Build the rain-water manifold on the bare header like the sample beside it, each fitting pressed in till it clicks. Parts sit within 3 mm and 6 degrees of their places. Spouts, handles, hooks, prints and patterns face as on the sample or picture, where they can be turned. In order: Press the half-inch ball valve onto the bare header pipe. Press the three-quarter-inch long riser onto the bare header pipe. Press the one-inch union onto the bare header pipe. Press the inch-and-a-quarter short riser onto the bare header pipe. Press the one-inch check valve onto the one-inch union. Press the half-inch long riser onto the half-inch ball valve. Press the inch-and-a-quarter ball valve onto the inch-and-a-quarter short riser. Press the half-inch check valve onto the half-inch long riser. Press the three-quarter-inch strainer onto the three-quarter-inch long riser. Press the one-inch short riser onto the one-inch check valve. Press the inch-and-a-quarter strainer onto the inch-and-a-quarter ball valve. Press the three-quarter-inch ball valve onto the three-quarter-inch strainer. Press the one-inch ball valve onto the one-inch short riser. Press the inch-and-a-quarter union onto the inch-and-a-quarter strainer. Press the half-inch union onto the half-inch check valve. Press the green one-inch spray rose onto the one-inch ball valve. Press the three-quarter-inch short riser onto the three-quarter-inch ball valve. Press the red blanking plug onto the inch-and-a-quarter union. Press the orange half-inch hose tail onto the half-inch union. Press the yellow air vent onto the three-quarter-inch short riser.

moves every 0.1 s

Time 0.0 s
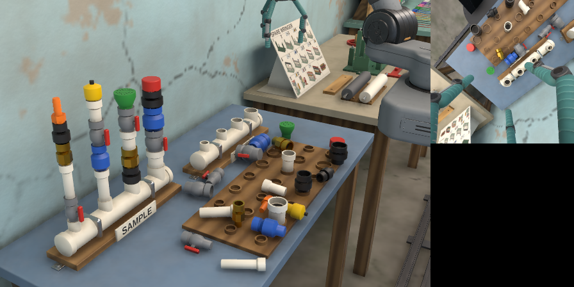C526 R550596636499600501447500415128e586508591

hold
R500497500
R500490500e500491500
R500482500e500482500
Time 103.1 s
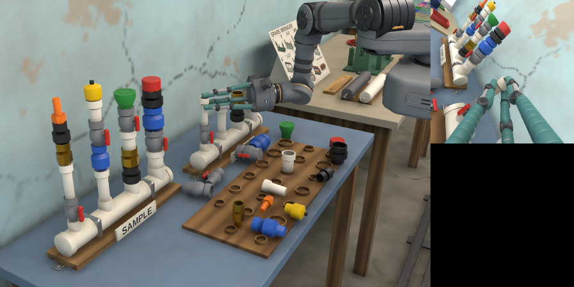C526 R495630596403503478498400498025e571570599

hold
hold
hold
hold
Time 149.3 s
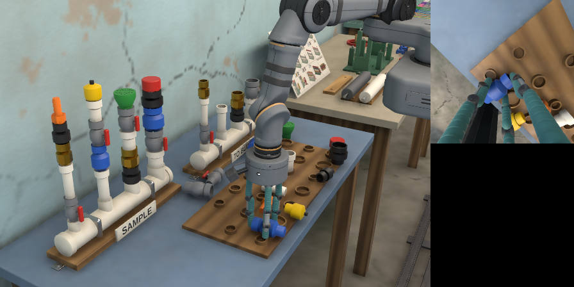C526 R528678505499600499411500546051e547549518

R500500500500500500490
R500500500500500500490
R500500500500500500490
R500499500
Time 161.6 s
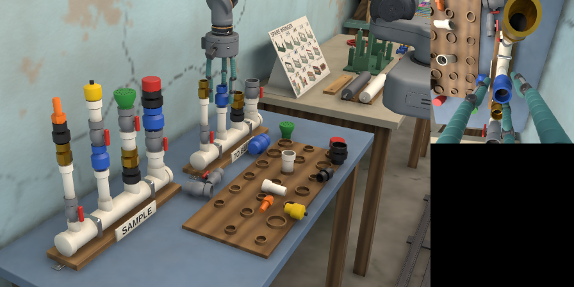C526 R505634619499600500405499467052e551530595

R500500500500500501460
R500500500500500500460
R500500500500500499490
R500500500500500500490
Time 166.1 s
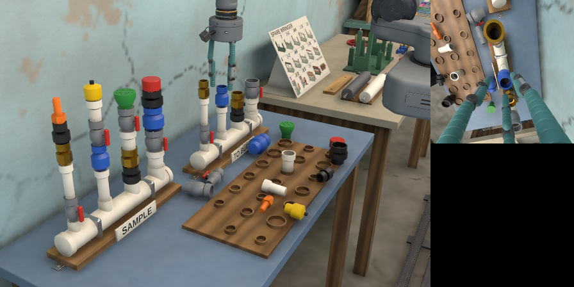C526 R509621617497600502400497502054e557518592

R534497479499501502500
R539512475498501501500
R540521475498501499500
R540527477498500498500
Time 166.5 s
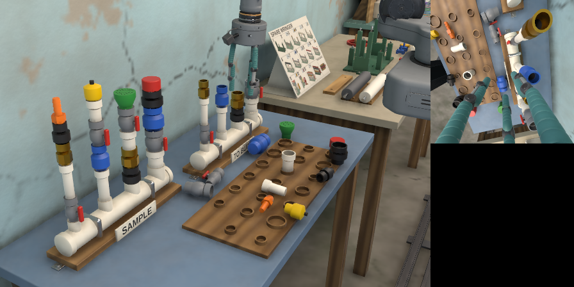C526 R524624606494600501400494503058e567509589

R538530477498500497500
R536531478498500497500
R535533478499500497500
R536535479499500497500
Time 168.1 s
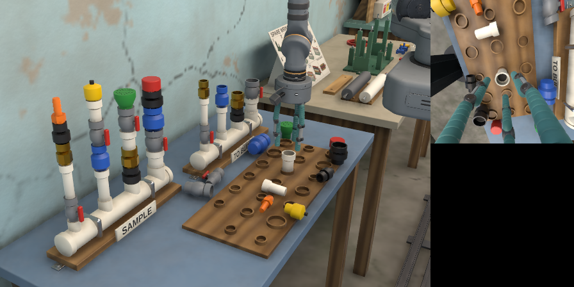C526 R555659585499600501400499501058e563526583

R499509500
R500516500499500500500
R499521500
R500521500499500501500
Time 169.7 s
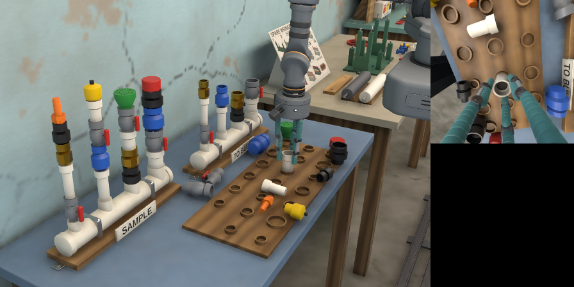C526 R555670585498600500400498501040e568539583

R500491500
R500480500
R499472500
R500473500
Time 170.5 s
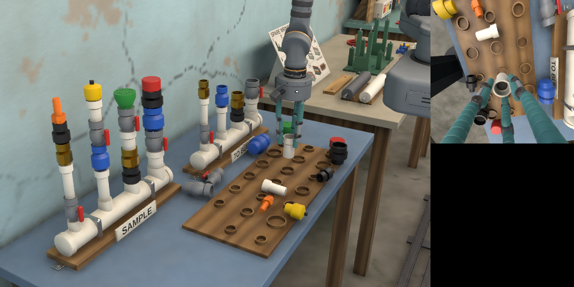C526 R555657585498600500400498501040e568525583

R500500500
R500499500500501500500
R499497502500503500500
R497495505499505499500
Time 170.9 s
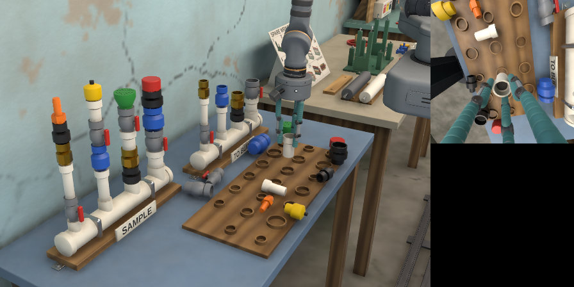C526 R555656586498600500400498504040e568525583

R494492509499510499500
R492488512499514499500
R489485515499516498500
R488484517498517498500
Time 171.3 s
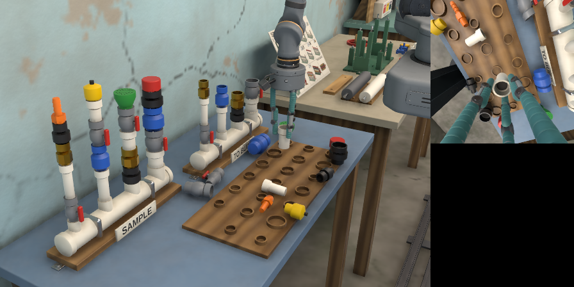C526 R551650592501600497403501525040e568521587

R486484519499518499500
R486483520500518500500
R485482521500518500500
R485483521500518499500
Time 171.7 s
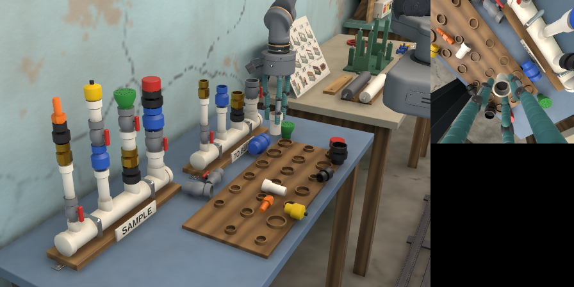C526 R545643601500600495414502551040e570517593

R484482523500518500500
R483482524500518500500
R482482525501518500500
R482482525501517500500
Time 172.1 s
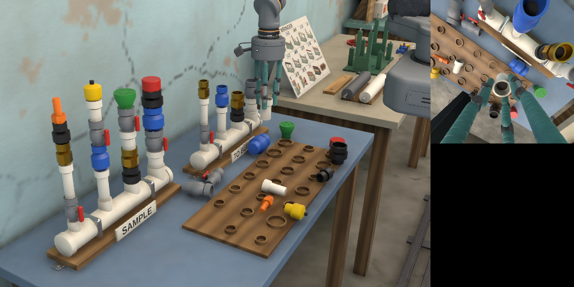C526 R538635612499600496431503572040e571515597

R481482526501517501500
R482483526501518501500
R482484526502518500500
R482484525502518500500
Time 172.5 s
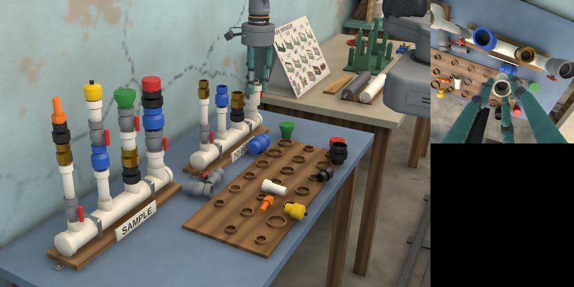C526 R531627623498600497453501588040e570514601

R482485524502518500500
R483487524502517500500
R483488524502518500500
R484489522502518500500
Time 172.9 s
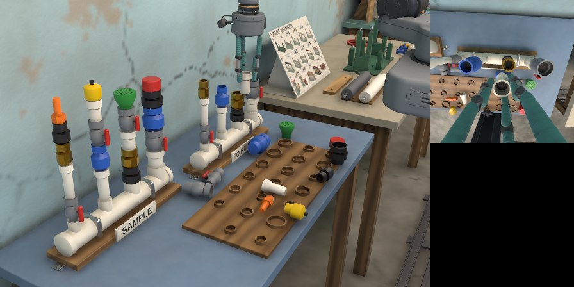C526 R524621634498600500479500598040e567517604

R486492519501517499500
R488495517501516499500
R492502512501512500500
R495508508501508500500
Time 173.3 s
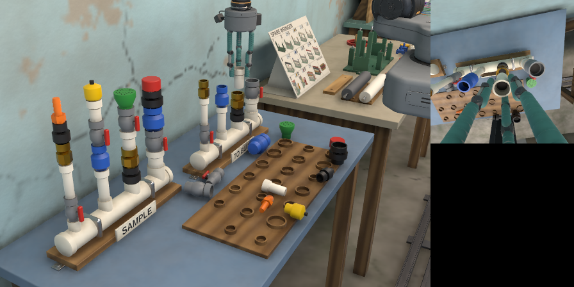C526 R520621640499600501499499600040e563522606

R497509504501504500500
R499508502
R499505500
hold
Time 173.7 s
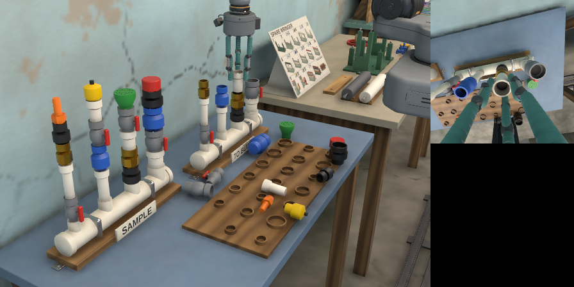C526 R519624641499600501502499600040e562525607

hold
R500501500
R501503501
R501506501
R500508500500499500500
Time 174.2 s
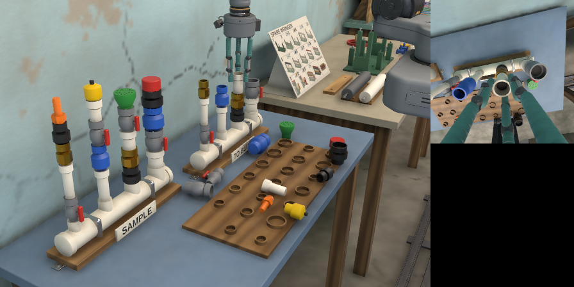C526 R520625641499600501501499600040e562526607

R500511500
R500514500
R500516500
R500514500
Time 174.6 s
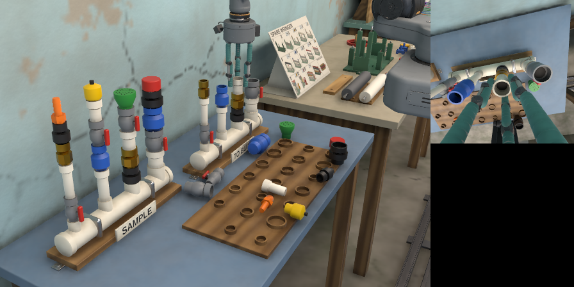C526 R520629641499600501501499600040e561528608

R500516501500500500500
hold
R498502502
hold
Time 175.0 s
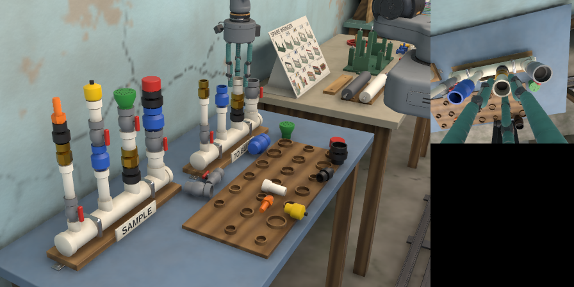C526 R519629641499600500501500600040e561529608

hold
hold
hold
hold
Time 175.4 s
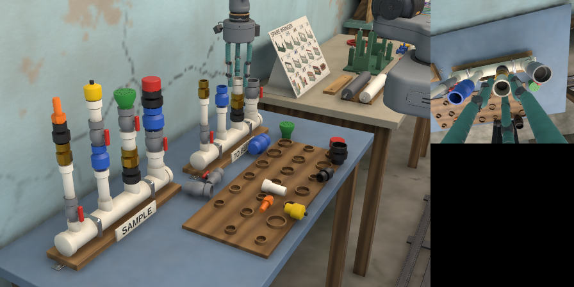C526 R519629641499600501501499600040e561529608

R500501501
hold
hold
R500501501501499500513
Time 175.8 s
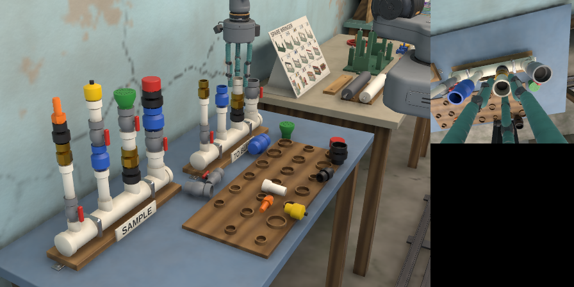C526 R519629641499600501501499600041e561529608

hold
hold
hold
R500499500
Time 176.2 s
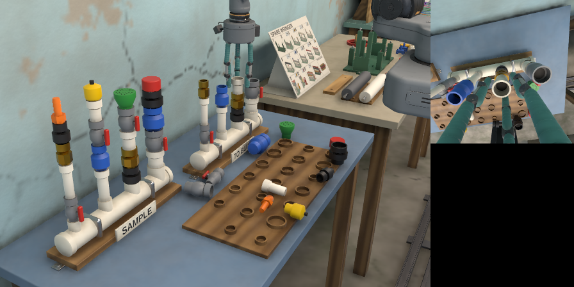C526 R519629642499600502500498600053e561528608

R500495500
R500489500
R506484497499502501500
R513483493497503502500
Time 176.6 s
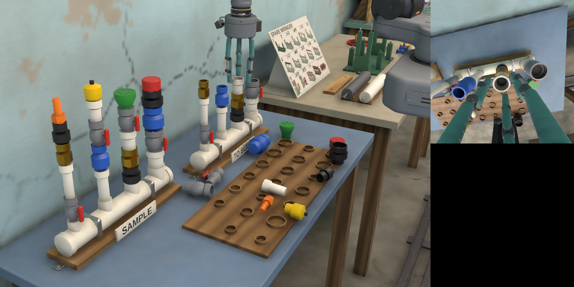C526 R521624641498600501502499600053e563525607

R525491489495506504500
R534502485493509505513
R539514485493511505500
R539523485494513505500
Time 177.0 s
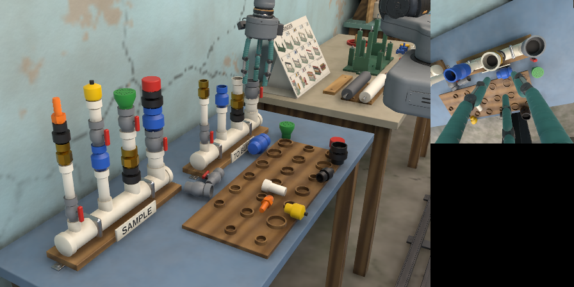C526 R535627634489599494516508598062e574515609

R536531486495514505500
R532535489498514504500
R527540495501514504500
R520542499504514505500
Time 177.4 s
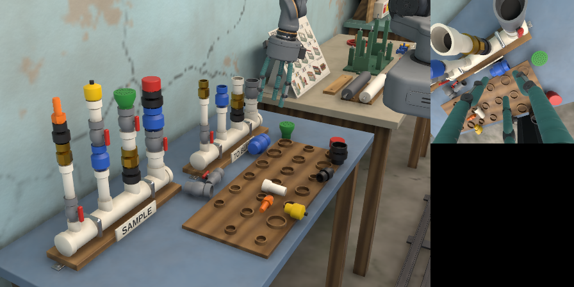C526 R548643630481598496535511593066e582517613

R512541504507513505500
R506539507509512505500
R499534508509510506500
R494530508509508506500
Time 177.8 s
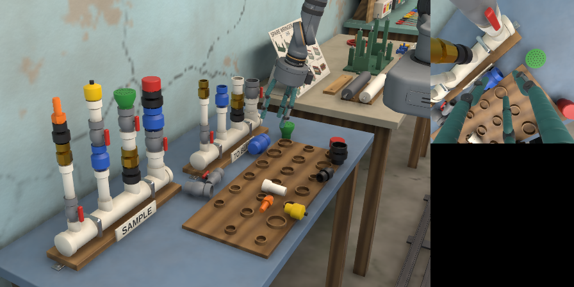C526 R551660633476596512550502586066e588533610

R492522506507505505500
R492514504
R494506502
R496502501500500501500
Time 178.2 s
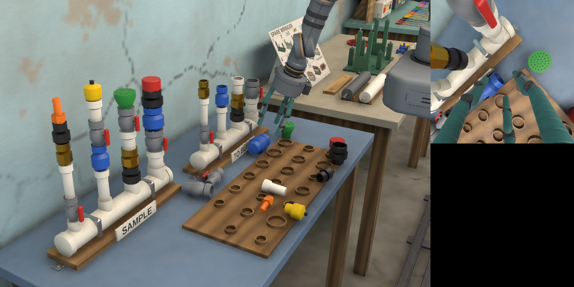C526 R549665634474595517553499585067e591542606

hold
hold
hold
hold
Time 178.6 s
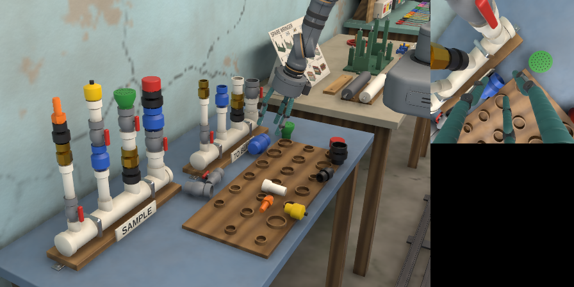C526 R549665635473595518553499585066e591542606

R499504501
R497509502
R494517503501501500500
R493522503
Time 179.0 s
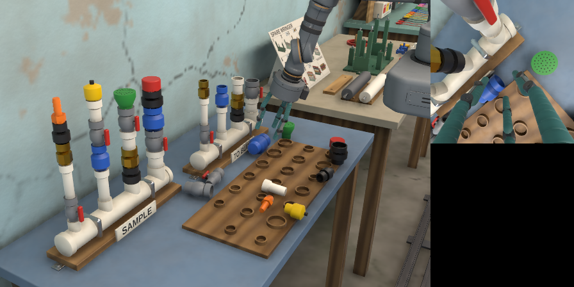C526 R547670635474595518554499584066e589546607

R493522503
R495518503
R497511502
R498505501
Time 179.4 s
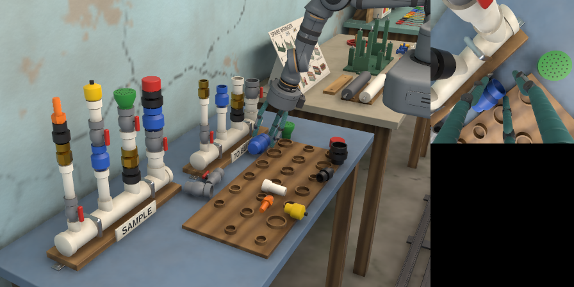C526 R545677637474595518554499584066e587554608

hold
R500500500500500500488
R500500501
R499501501
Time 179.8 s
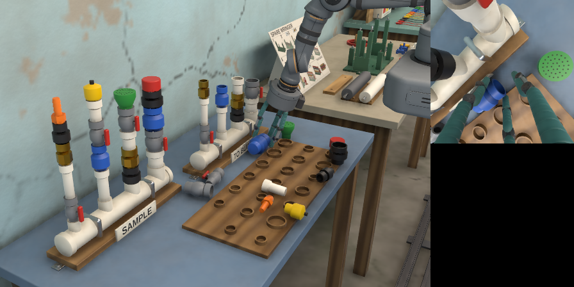C526 R545677637474595518554499584060e587555608

hold
hold
hold
R500500500
R500497500500500500505
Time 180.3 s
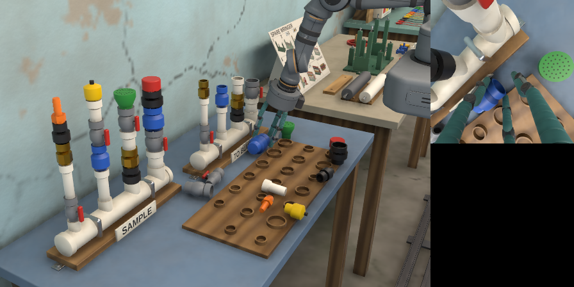C526 R545677637474595518554498584059e587555608

R500491500
R500480500
R501472499
R500472500
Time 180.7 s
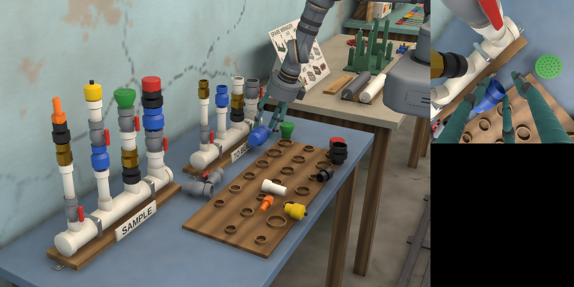C526 R545668637473595519554498584059e587547608

R500478500
R500489500
hold
hold
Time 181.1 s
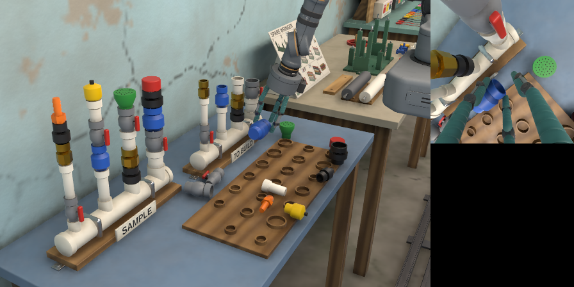C526 R545664637474595518554498584059e587541608

R499497501502499500500
R499493502505497499500
R499488504509495498500
R498484505512494497500
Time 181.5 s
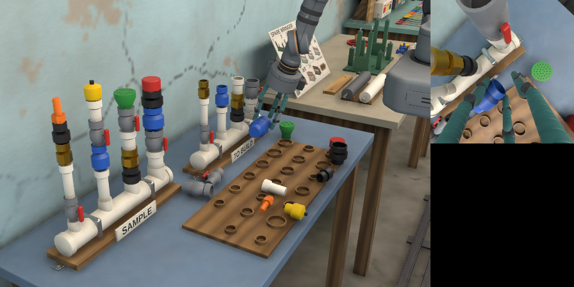C526 R545660638475593526549489587059e586539606

R498481507514493497500
R497479507516493497500
R498477508516493497500
R497475509516493497500
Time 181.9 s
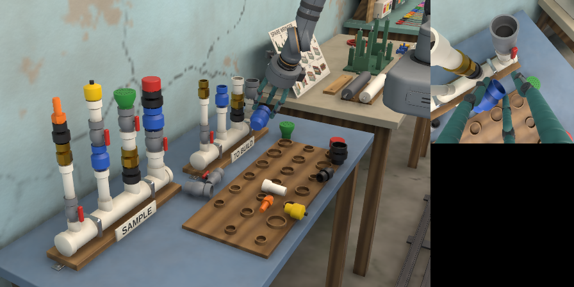C526 R544650642476586544538466586059e584534598

R496474509516493498500
R495473509517493498500
R496472509517493498500
R496471510517493498500
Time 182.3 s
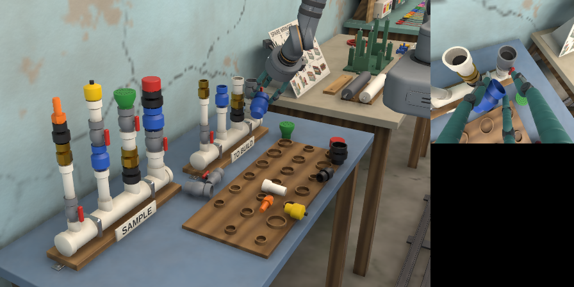C526 R542638645473574562527444578059e584530592

R495471510517493499500
R496472510517494499500
R496472511517494499500
R495472511517494499500
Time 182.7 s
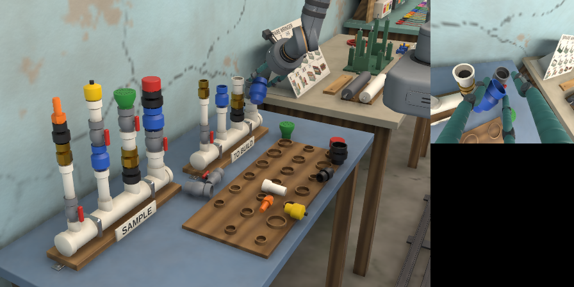C526 R540626650468557576518425564059e584529588

R495473510517494499500
R495473510517495499500
R495475510517495499500
R495477510518495499500
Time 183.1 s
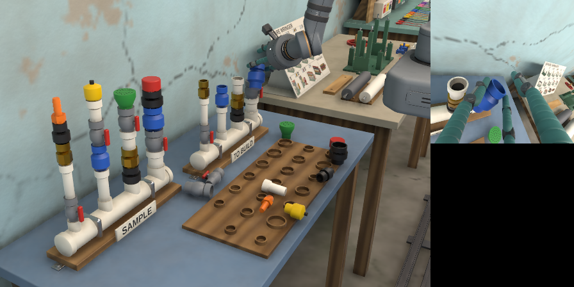C526 R538614654463538585511411544059e585530586

R495480509518495499500
R496482509517495499500
R496485508517495498500
R496489507517495498500
